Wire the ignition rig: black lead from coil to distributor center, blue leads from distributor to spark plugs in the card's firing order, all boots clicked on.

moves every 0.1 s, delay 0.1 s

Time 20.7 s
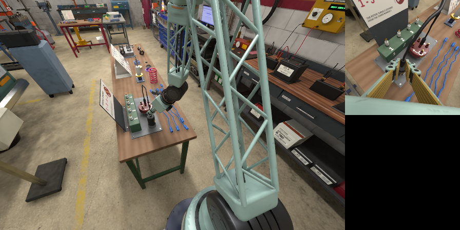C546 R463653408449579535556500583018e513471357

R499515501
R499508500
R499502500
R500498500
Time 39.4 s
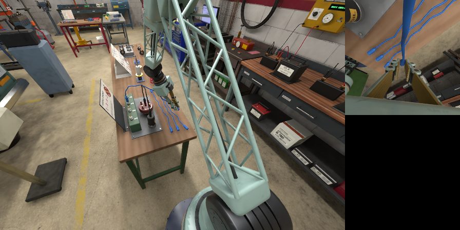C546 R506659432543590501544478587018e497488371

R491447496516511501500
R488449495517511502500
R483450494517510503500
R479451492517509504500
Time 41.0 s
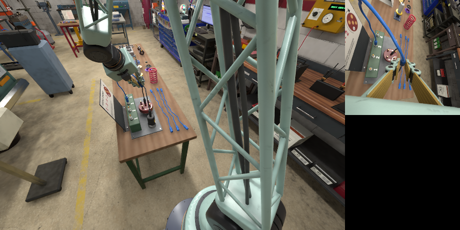C546 R448601417515579559591465524018e496451309

R464543516503509513500
R478550521501511512500
R492554524501513511500
R502556526500514511500
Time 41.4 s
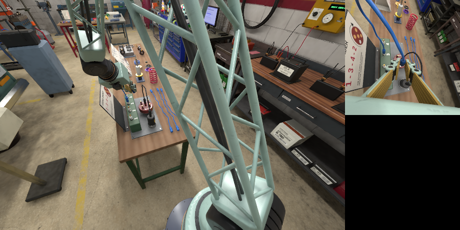C546 R434618424511579560598480508018e482460319

R509556526501515511500
R512555525500515511500
R511553521500514510500
R509549516499512508500
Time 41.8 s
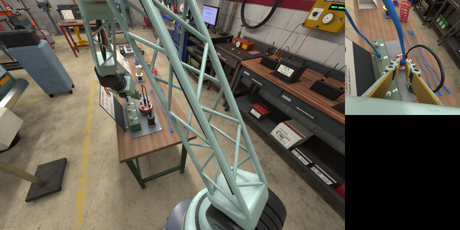C546 R437638432512581558599493489018e473473335

R507538510500507505500
R504526505
R502511501
hold
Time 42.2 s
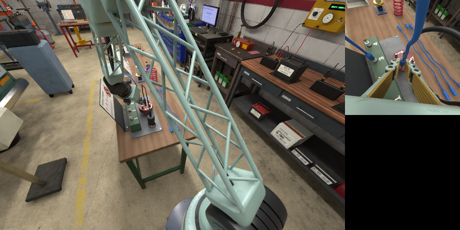C546 R439653437513582556597500478018e468482345

hold
hold
hold
R500501500
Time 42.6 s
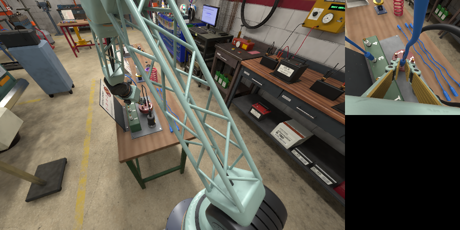C546 R439654437512582556598500478018e468483346

hold
R500501500
R500502500
R500504500500501500500
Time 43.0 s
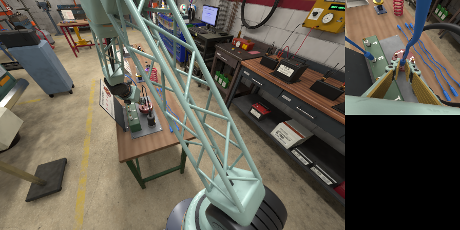C546 R439655437513582556598500478018e468483346

R500505500
R499506500
R499507500
R499510500500500501500
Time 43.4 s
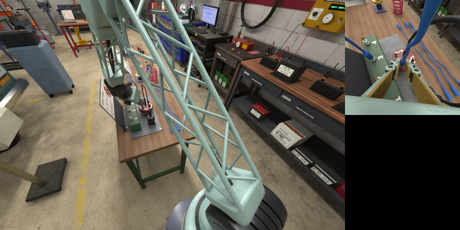C546 R439657437513582556597500477018e466484347

R500511500
R500513501
R500512501
R500512501
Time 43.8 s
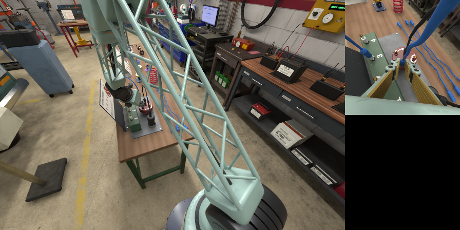C546 R439661437512582556597501477018e465487349

R500515501
R500519502
R500520502
R500522503
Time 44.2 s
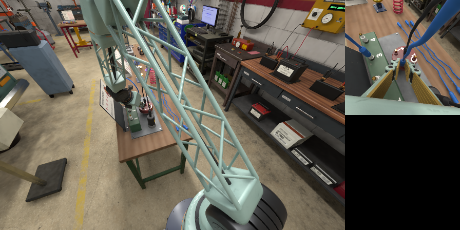C545 R439663437512581558597502477018e463489351

R500517502
R500510502
R500504502
R501499501
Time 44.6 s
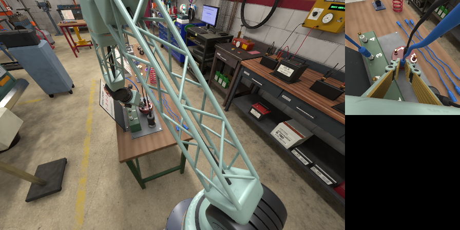C546 R439663437513582556597500477018e463488350

R501498500
hold
hold
R500498500
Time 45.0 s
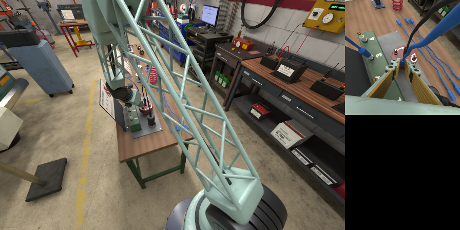C546 R439662437513583555597500476018e465488350

hold
hold
hold
hold
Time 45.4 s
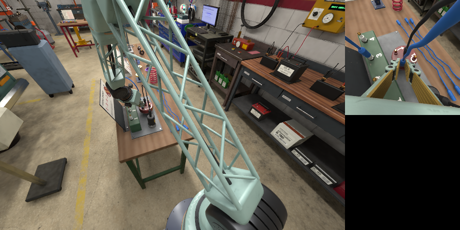C546 R439662437513582555597501477018e465488350

hold
hold
hold
hold
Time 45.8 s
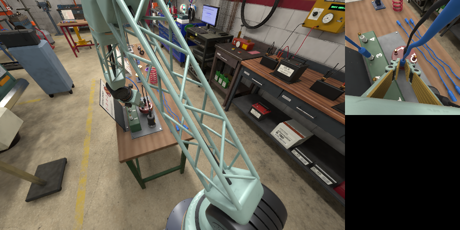C546 R439662437512582556597501477018e465488350

hold
hold
hold
hold
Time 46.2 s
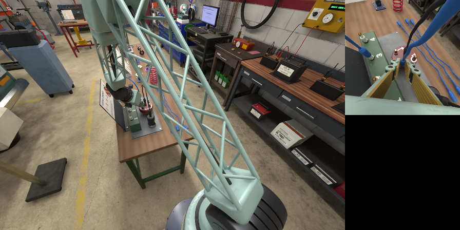C546 R439662437512582556597502477018e464488350

hold
hold
hold
hold
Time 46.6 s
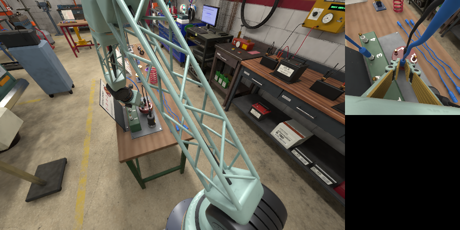C546 R439662437512582557597502478018e464488350

hold
hold
hold
hold
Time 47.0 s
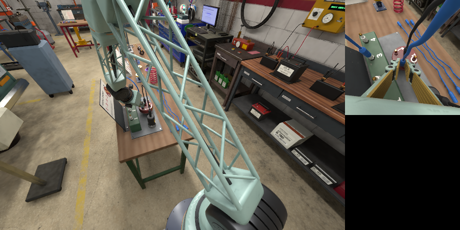C546 R439662437512582556597501477018e465488350

hold
hold
hold
hold
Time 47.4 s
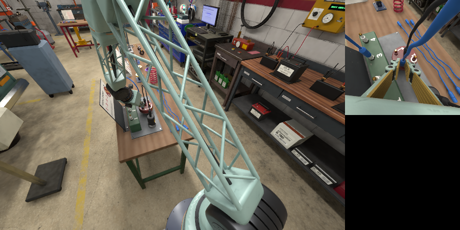C546 R439662437512582556597501478018e465488350

hold
hold
hold
hold
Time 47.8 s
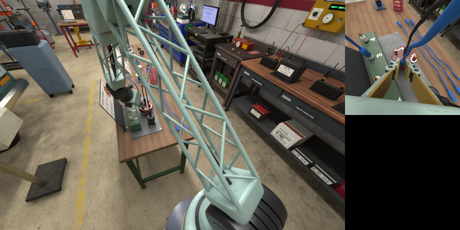C546 R439662437513583555597500477018e465488349

hold
hold
R500500501499501499500
hold
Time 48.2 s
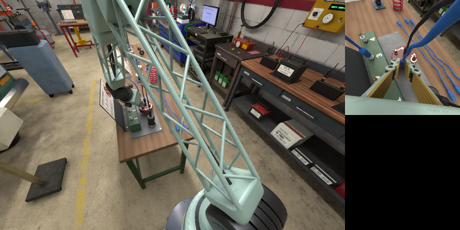C546 R439662437513583555597500476018e465488350

hold
hold
hold
hold
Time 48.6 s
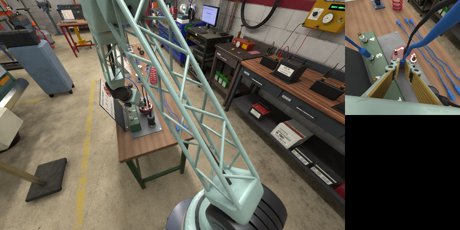C546 R439662437514583554597500476018e465488350

R500500500501500500510
R500500501499501499509
hold
hold
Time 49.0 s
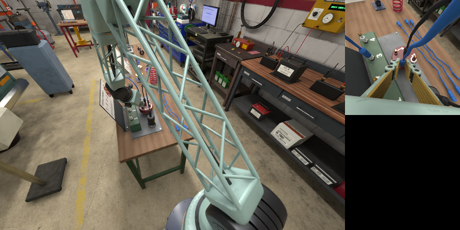C546 R439662437513582556597500477020e464488350

hold
hold
R500500500500499500473
hold
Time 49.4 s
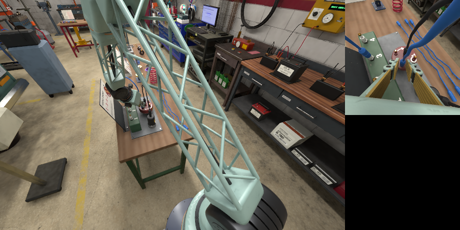C546 R439662437513582556597500476024e464488350

hold
hold
hold
R500502500
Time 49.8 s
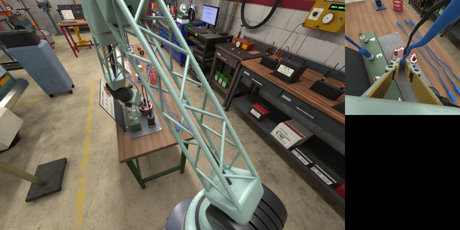C546 R439662437513582556597500477018e465488350

R500505500
R500510500
R500516501
R500520501
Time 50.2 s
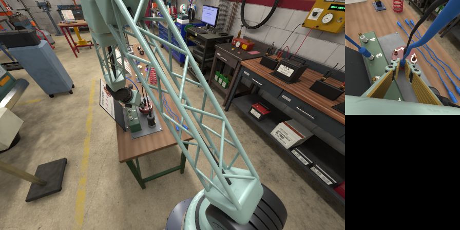C546 R439663437513582556597501477018e464488350

R500523501
R500519501
R500512501
R500505501
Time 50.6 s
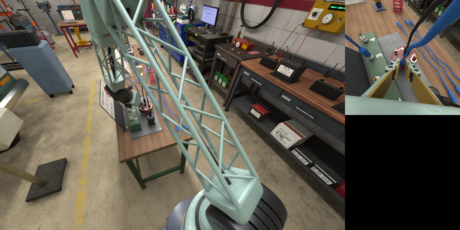C545 R439663437513581557597501477018e463489350

R501498500
R500496500499500500500
hold
R500496499
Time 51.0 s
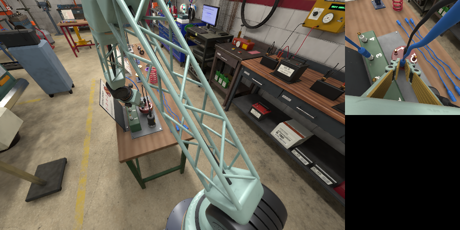C546 R439662437513583555597500477018e465488350

hold
hold
hold
hold
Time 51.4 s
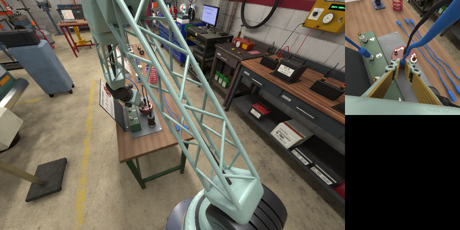C546 R439662437512582556597501477018e465488350

hold
hold
hold
hold
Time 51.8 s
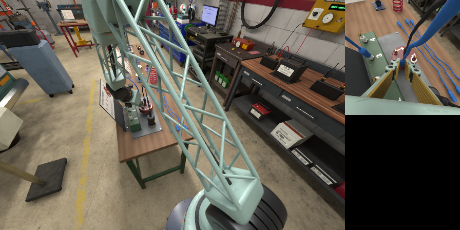C546 R439662437512582557597502477018e464488350

hold
hold
hold
hold
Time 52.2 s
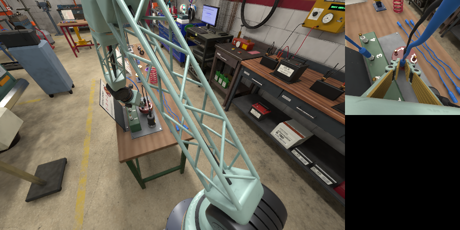C546 R439662437512582557597501477018e465488350

hold
hold
hold
hold
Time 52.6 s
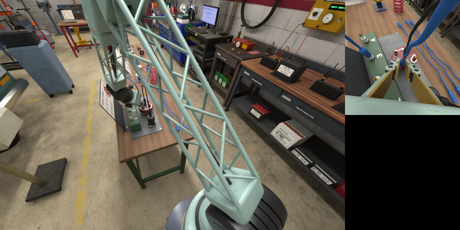C546 R439662437512581557597502478018e465488350

hold
hold
hold
hold
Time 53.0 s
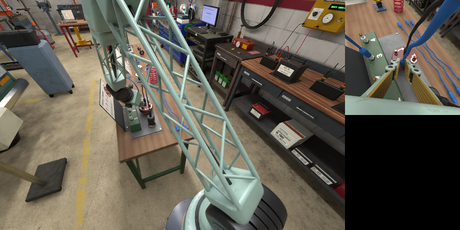C546 R439662437512582556597501477018e465487349

hold
hold
hold
hold
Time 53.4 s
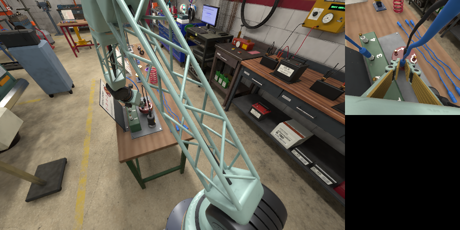C546 R439662437513582555597500477018e465487349

hold
hold
hold
hold
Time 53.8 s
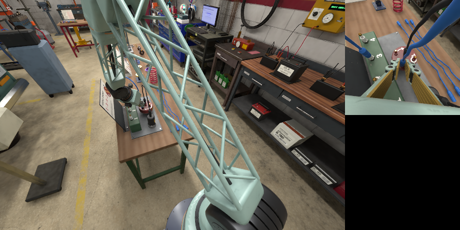C546 R439662437514583555597500476018e465487349

hold
hold
hold
hold
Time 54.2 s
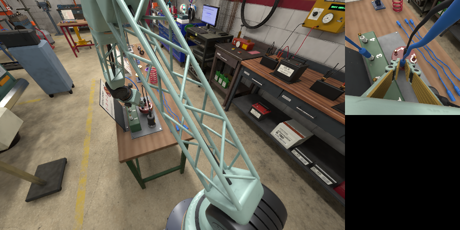C546 R439662437514582555597500477018e465487349

hold
hold
hold
hold
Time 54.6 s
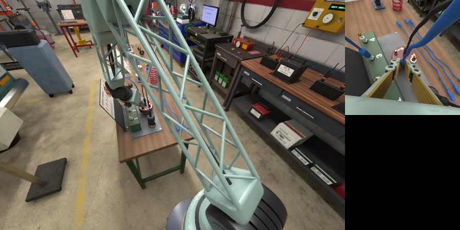C546 R439661437514582555597500476018e465487349

hold
hold
R500500500
hold
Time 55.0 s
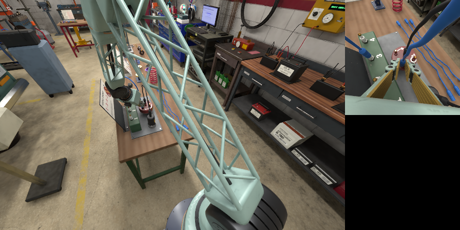C546 R439661437514582555597500476018e465487349

hold
hold
hold
hold
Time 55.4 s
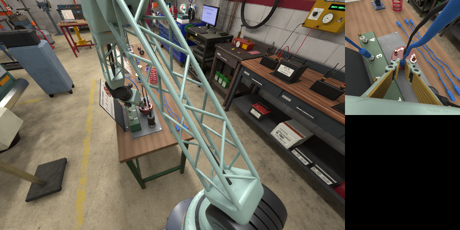C546 R439661437513582556597500477018e465487349

hold
hold
hold
hold
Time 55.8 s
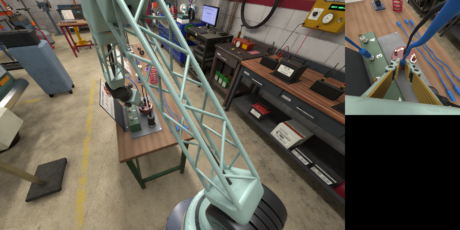C546 R439661437513582556597501477018e465487349

hold
hold
hold
hold
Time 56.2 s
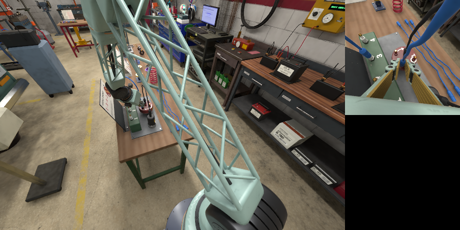C546 R439661437512582557597501477018e465487349

hold
hold
hold
hold
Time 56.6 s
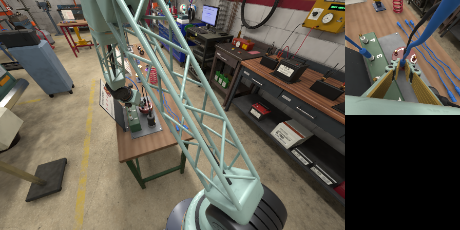C546 R439661437513582556597501477018e465487349

R500496501499502499500
R500491501500504501500
R500486501501508501500
R499483501501513500500
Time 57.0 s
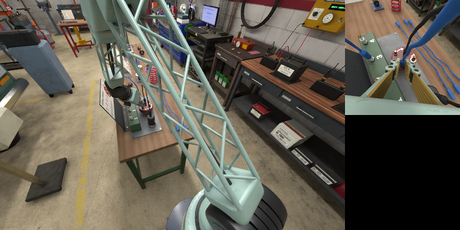C546 R439660437514582555597500474018e465487349

R499487501501517499500
R499491500500517499500
R500495500500511499500
R500498500
